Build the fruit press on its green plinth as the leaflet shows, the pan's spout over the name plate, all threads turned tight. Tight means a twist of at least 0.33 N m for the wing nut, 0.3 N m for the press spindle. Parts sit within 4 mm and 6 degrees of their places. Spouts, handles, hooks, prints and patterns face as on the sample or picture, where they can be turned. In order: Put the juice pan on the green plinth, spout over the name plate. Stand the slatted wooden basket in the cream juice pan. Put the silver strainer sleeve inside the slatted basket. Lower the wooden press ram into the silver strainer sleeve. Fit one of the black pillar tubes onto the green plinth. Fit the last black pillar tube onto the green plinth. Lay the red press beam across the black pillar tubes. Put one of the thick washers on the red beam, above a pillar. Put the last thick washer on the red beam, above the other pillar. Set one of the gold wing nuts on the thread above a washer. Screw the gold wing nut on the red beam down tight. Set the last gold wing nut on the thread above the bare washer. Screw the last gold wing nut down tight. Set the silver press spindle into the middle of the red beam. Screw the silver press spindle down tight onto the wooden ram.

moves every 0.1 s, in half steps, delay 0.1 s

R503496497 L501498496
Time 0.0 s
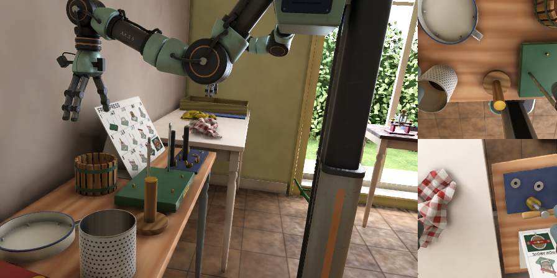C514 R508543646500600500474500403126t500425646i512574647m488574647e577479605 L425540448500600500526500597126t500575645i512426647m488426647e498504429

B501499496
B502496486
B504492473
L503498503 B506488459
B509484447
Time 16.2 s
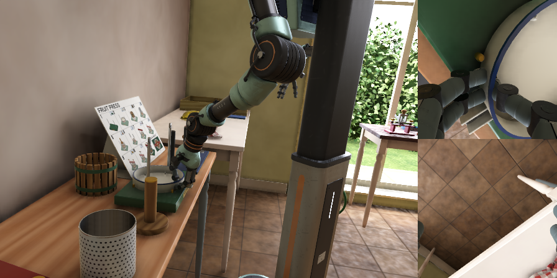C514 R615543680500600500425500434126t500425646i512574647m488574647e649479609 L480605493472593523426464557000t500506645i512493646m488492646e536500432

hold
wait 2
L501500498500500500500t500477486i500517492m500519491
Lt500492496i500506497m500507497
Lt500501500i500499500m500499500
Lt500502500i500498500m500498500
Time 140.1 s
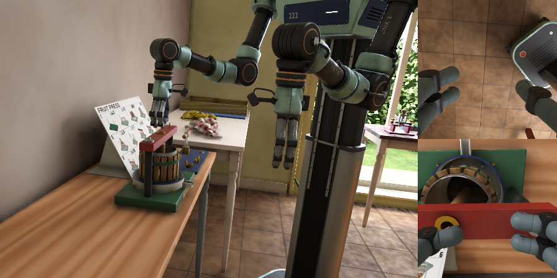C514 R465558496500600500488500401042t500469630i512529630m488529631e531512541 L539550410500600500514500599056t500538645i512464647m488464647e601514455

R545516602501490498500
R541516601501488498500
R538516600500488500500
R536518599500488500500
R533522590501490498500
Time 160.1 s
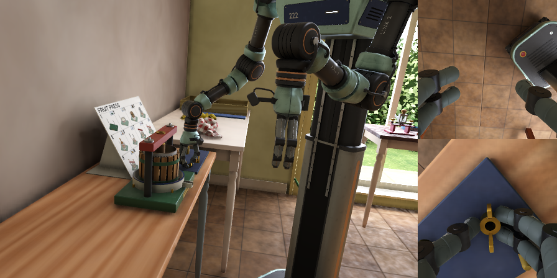C514 R486612566500600500425500434013t500485646i512515647m488515647e545507592 L539550410500600500514500599056t500538645i512464647m488464647e601514454

hold
Ri500489496m500489496
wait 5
R504484499
R510470495
R519462488502498501500
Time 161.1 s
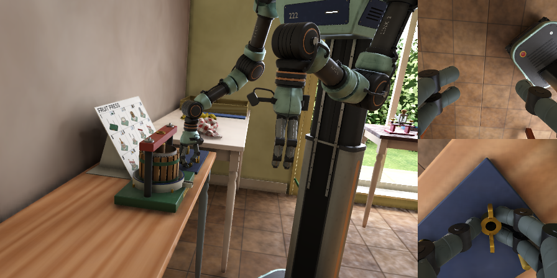C514 R486611566500600500425500434011t500487645i512515647m488515646e545507593 L539550410500600500514500599056t500538645i512464647m488464647e601514454

R531456477502494501500
R537450460499492502500
R537446443499490502500
R525442428500488500500
R511438419500486500500
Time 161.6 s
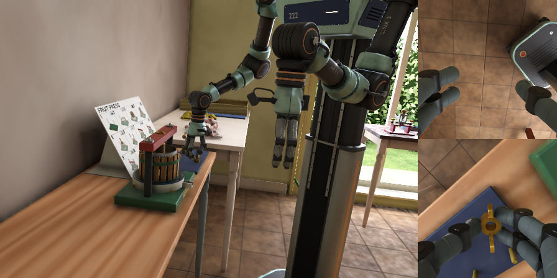C514 R493599557499600500429499430011t500487645i512515647m488515646e553505597 L539550410500600500514500599056t500538645i512464647m488464647e601514454

R495434416498482499500
R487432415498482499500
R479436419500482500500
R473434419500480500500
R470434422500480500500
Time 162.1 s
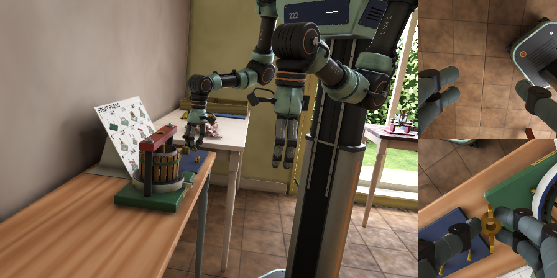C514 R491582535499600500440499420011t500487645i512515647m488515646e555512583 L539550410500600500514500599056t500538645i512464647m488464647e601514454

R467434425500482500500
R464434426500480500500
R462438427500480500500
R463446430500482500500
R462452432500482500500
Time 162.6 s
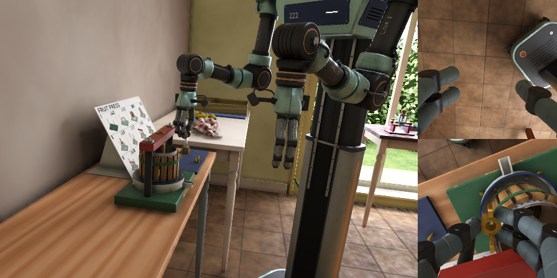C514 R481565514499600499456499410011t500487645i512515647m488515646e546516561 L539550410500600500514500599056t500538645i512464647m488464647e601514455

R457458428500482500500
R452462424499482502500
R448466423499482502500
R451468428500482500500
R456474436498486499500
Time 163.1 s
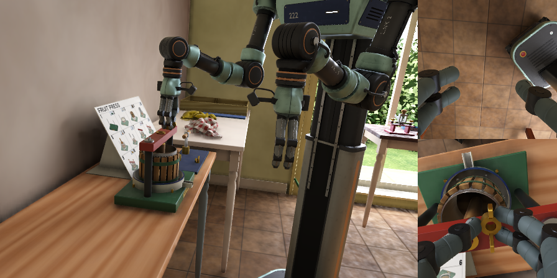C514 R469555494499600499472499404011t500487645i512515647m488515646e534513539 L539550410500600500514500599056t500538645i512464647m488464647e601514455

R464486450497490501500
R472504459499492502500
R478518467499494502500
R484524480499496502500
R491524489
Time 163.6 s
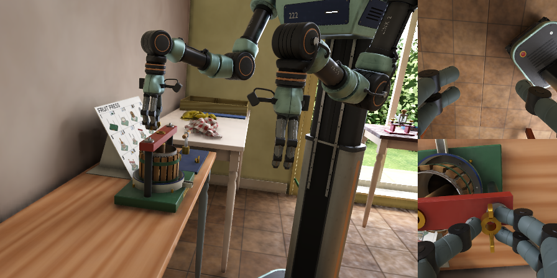C514 R459554480499600499482499402011t500487645i512515647m488515646e524506528 L539550410500600500514500599056t500538645i512464647m488464647e601514455

R498514495
hold
hold
hold
hold
hold
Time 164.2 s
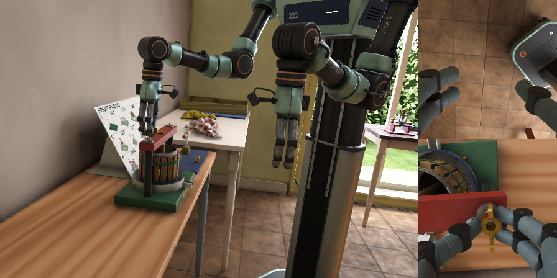C514 R458557479498600499482499402011t500487645i512515647m488515646e523505527 L539550410500600500514500599056t500538645i512464647m488464647e601514455

R501498503
R501498504
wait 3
R502498501
R502500501
R502504501
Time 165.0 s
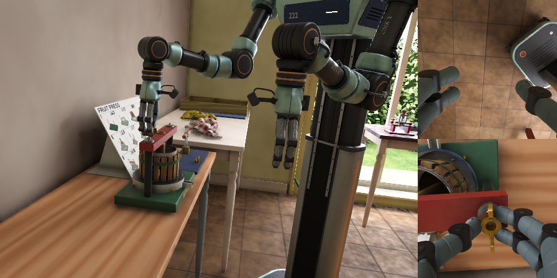C514 R458557479498600499482499402011t500487645i512515647m488515646e523505527 L539550410500600500514500599056t500538645i512464647m488464647e601514455

R502506501
R504508501
R504510501
R502508501
hold
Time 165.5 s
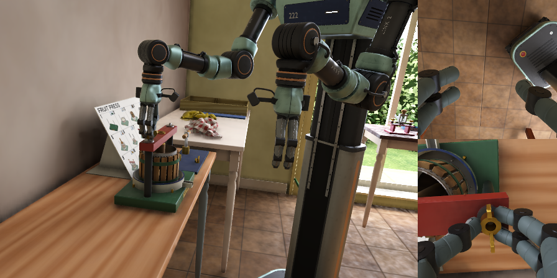C514 R458559479498600499482499402011t500486645i512515646m488514646e523505527 L539550410500600500514500599056t500538645i512464647m488464647e601514455

Ri500489496m500492497
hold
hold
R504502501501542498500
R504502501500584500500
R504504499500604500500
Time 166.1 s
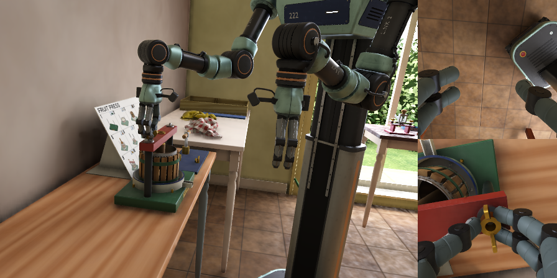C514 R458559479499600499463499407010t500487645i512514646m488514646e523505527 L539550410500600500514500599056t500538645i512464647m488464647e601514455

R504502499500604500500
R504502499500606500500
R503502499500606500500
R503502499500606500500
R503502499500606500500
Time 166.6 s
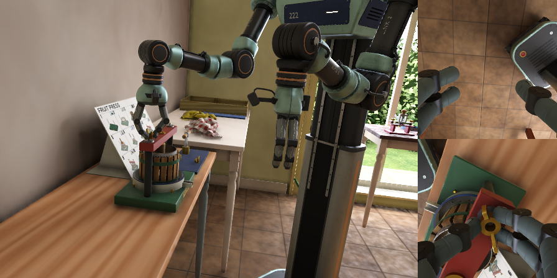C514 R458560478498600501403499477010t500487645i512513646m488514646e523505526 L539550410500600500514500599056t500538645i512464647m488464647e601514455

R503502499500604500500
R501502498500596500500
R503496499500562500500
R502490501
R502490501t500511496i500492497m500492498
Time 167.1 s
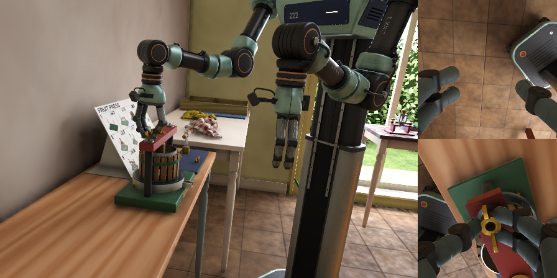C514 R458559478499600502413498549010t500487645i512514646m488514646e522504525 L539550410500600500514500599056t500538645i512464647m488464647e601514455

Rt500512495i500491496m500491497
hold
Rm500490496
R504496501i500490496
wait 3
R504498501
hold
hold
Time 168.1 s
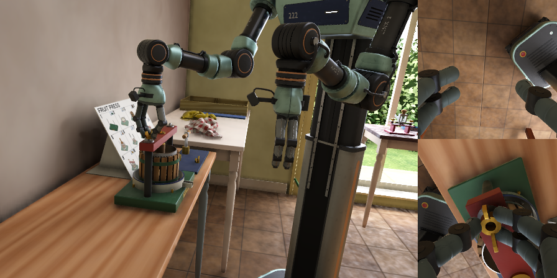C514 R458559478499600502413498550010t500487645i512514646m488514646e523504525 L539550410500600500514500599056t500538645i512464647m488464647e601514455

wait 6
R502494501t500507497i500495498m500495498
R502490501498500499500t500501500i500499500m500499500
R502488501t500499500i500501500m500501500
Rt500497500i500502500m500502500
R502490501t500496499i500503499m500503499
R500494500498500499500t500492499i500507499m500507499
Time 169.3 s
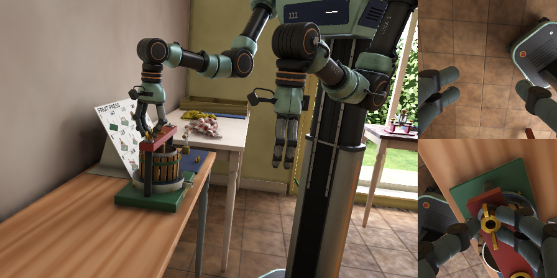C514 R458558478500600501413499550015t500484646i512516647m488517647e523504525 L539550410500600500514500599056t500538645i512464647m488464647e601514455

R496498499t500485500i500515500m500515500
R489498496t500479500i500521500m500520500
R481498493i500516500
R473498493t500490500
R460498499498496499500
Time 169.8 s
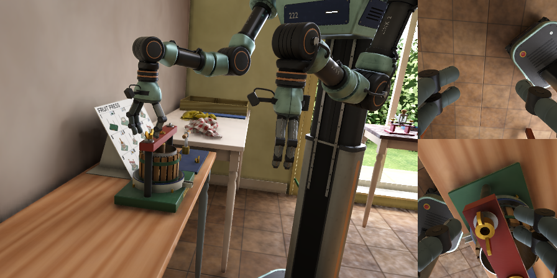C514 R455558476500600500413500549056t500463645i512536646m488536647e520503524 L539550410500600500514500599056t500538645i512464647m488464647e601514455

R448498510498490499500
R452498528500488500500
R462498542499488502500
R487500549499486502500
R511500548500486500500t500504500
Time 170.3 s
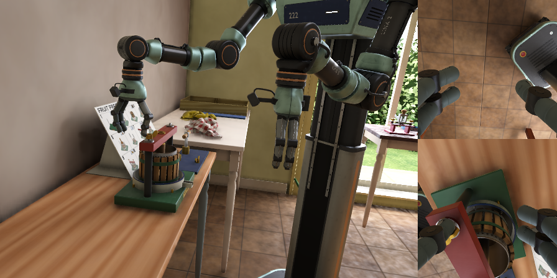C514 R444558481500600499409501542063t500458646i512538646m488538646e510498526 L539550409500600500514500599056t500538645i512464647m488464647e601514455

R536500542503486499500
R548498519500486500500t500502500
R551500492500486500500
R545500469500486500500t500497500
R525500452500486500500t500496500
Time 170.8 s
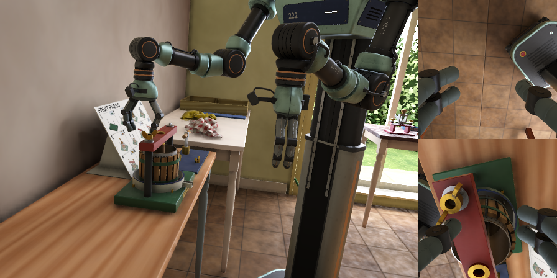C514 R452558486500600499405500530056t500465645i512538646m488538646e517504532 L539550410500600500514500599056t500538645i512464647m488464647e601514455

R505500442500486500500t500495500
R482498449500486500500t500495500
R464498462500486500500t500495500
R457496485500488500500
R455496508499488502500
